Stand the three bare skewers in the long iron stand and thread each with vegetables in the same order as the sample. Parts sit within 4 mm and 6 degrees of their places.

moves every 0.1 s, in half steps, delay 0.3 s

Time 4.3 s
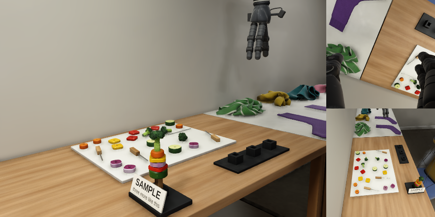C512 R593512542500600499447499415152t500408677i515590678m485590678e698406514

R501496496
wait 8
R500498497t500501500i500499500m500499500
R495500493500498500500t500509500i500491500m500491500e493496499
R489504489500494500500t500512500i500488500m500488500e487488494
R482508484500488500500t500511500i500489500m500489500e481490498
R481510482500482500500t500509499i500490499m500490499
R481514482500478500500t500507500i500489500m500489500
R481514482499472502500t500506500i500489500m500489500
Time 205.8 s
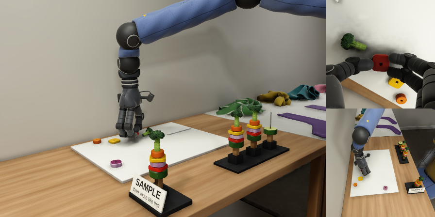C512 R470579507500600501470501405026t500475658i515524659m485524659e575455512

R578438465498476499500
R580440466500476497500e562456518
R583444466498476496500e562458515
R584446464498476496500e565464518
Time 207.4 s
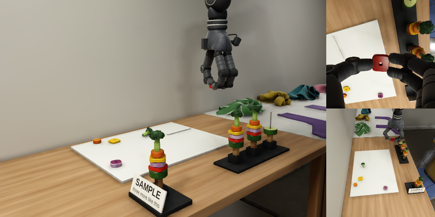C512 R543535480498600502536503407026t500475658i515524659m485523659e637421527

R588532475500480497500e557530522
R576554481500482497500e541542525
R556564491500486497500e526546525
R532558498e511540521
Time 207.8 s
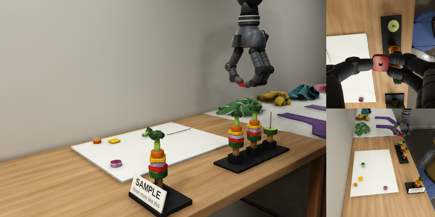C512 R564534473498600502552503415026t500475658i515524659m485523659e654422530

R516542500e506532518
R510522500e510522513
R507506501
hold
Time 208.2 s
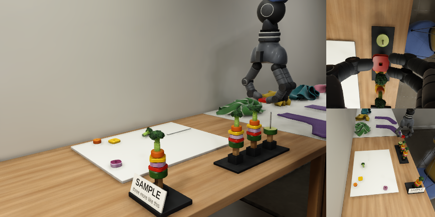C512 R577547472499600502560502420026t500475658i515524659m485523659e659430534

hold
hold
R513500506
R524504514
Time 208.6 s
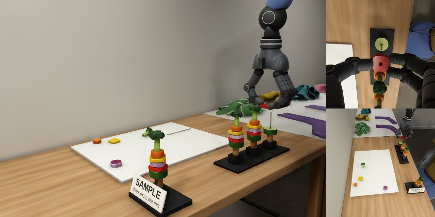C512 R578551472499600501560502420026t500475658i515524659m485523659e659432536

R523508513
R512508507
R504508501
R500508497
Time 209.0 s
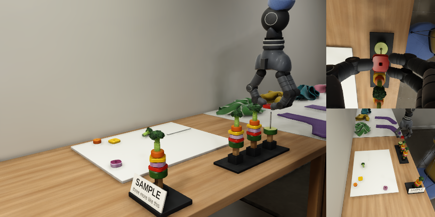C512 R582552474499600501560501420026t500475658i515524659m485523659e663434537

R500508497
R500508497
R502508497
R502512497
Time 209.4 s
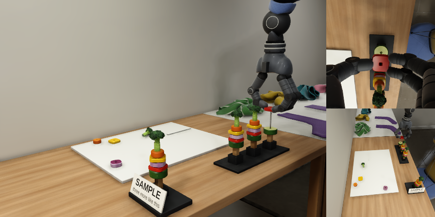C512 R582554475499600501560501420026t500475658i515524659m485523659e664436538

R500524497e499516507
R500538497e493522509
R500544497e490530513
R500542497e493528512
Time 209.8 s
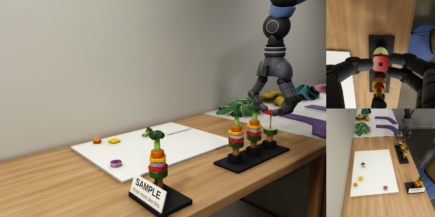C512 R583557475499600501560502420026t500475658i515524659m485523659e663438538

R501528498
R502512497t500510496i500491496m500491496
R501502496t500503499i500497499m500497499
Rt500499500i500501500m500501500
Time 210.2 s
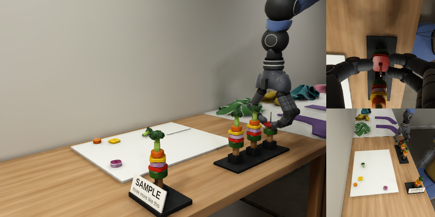C512 R583567475500600501560501420026t500475658i515524659m485523659e659442540

Rt500498500i500502500m500502500
Rt500497499i500504500m500503500
Rt500496500i500504500m500504500
Rt500494500i500507500m500507500
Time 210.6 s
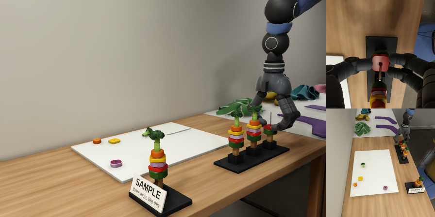C512 R583568475499600501560501420029t500473659i515524660m485525660e658443540

Ri500505500m500505500
Rt500497500
hold
hold
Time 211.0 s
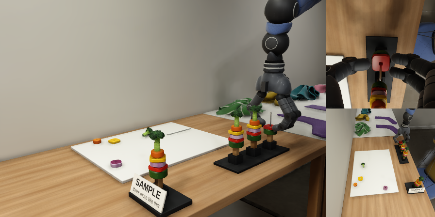C512 R583568475499600501560501420039t500468658i515530660m485530660e658443540

hold
R501486498
R501470498
R501448496
R499430494t500502500i500498500m500498500e531470489
R488412493t500499501i500499500m500499500e526454483
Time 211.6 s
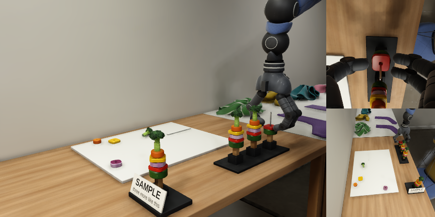C512 R583567475499600501560502420043t500466658i515532660m485532660e659443540

R472404491498500499500t500505499i500494499m500494499e512450479
R446422485498502499500t500503500i500499500m500499500
R418444478t500507498i500497499m500497499
R400466475500502497500t500499501i500501501m500502501
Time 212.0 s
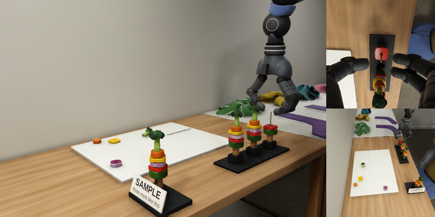C512 R582553475499600501560502420041t500467658i515531660m485531660e664435537

R396482474498504499500i500501501e405474476
R399496474499504502500t500497501e407484475
R401502473499504502500e409492477
R399508474499506502500e407498475
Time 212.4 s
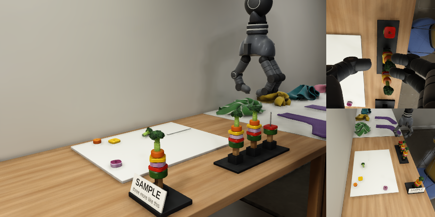C512 R565540471500600501559501419034t500471658i515528659m485528659e650424531

R399514474499508502500
R400518475500508503500
R399520476500508503500
R400524475500508503500e411518471
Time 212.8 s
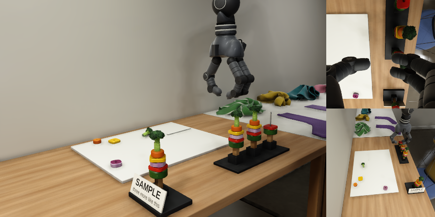C512 R542540466501600500556499417038t500469659i515529660m485530660e627420524

R400526475500510503500e414520468
R403528474499512502500e416526467
R402532476499512502500e418532466
R403534477500512503500e419536464
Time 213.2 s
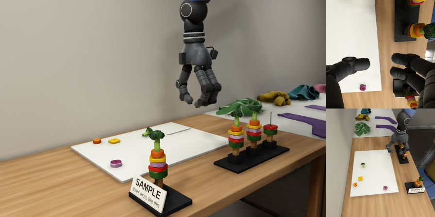C512 R519545461501600499551499414038t500468659i515529660m485530660e606423517

R405536476500512503500e420538462
R406540477500512503500e421542461
R408542478500514503500e423546459
R408546478500514503500e425550456
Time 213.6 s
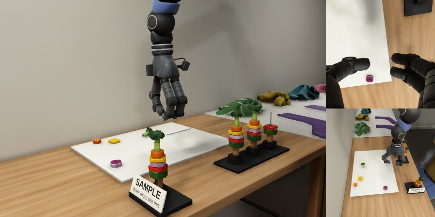C512 R497553456502600498543498410038t500468659i515529660m485530660e586428508

R412550479500514503500e428554456
R427554483500512503500e438554462
R446550488500510503500
R469540494
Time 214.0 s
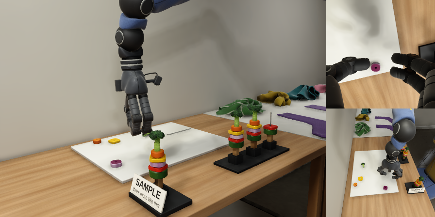C512 R476562451502600497533497406038t500468659i515529660m485530660e568437497

R490526497
R498512499
hold
hold
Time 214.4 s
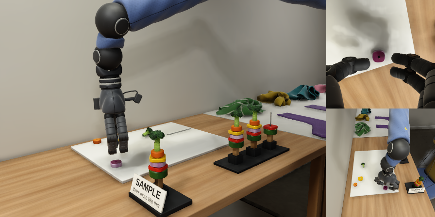C512 R463574448502600497527496404038t500468659i515529660m485530660e558447490

R501514498502486501500
R502528501502474501500
R503534500500480500500
R501532498
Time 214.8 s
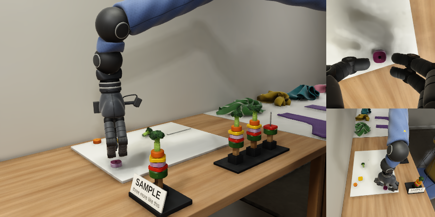C512 R463575448501600497527497404038t500468659i515529660m485530660e557448491

R501526498
R501516498
R500506497
R501502496
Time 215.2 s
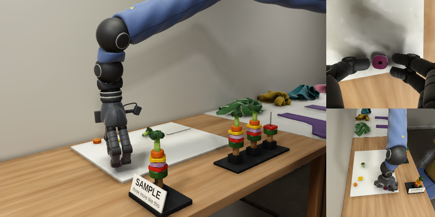C512 R463583449501600497539497408038t500468659i515529660m485530660e556451490

Ri500501500
Rt500505501i500496500m500496500
Rt500506501i500495500m500495500
hold
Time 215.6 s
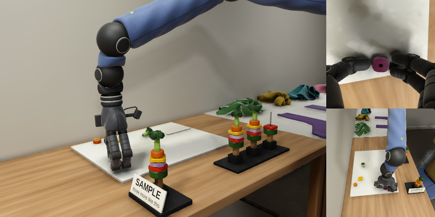C512 R463585449501600498539498408038t500469658i515529660m485530660e555453490

Ri500495500m500495500
Ri500495500m500495500
Rt500497500i500495500m500499500
Rt500499500i500500499
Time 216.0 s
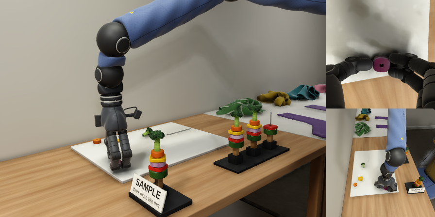C512 R463585449501600498539498408029t500474658i515525660m485526660e555453490

Rt500502499i500498499m500498499
R501502498t500506498i500497498m500495498
Rt500507498i500496498
Rt500507498i500494498m500494498
Rm500494498
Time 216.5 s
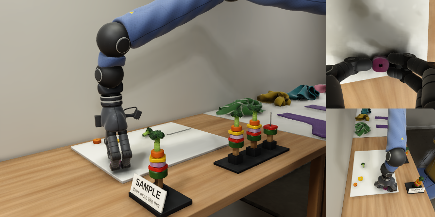C512 R463585449501600498539498408027t500473657i515523660m485523660e555453490

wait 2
R502488497i500494498
R507474498
R524456501500498500500e518470509
R548442504500496500500e534454519
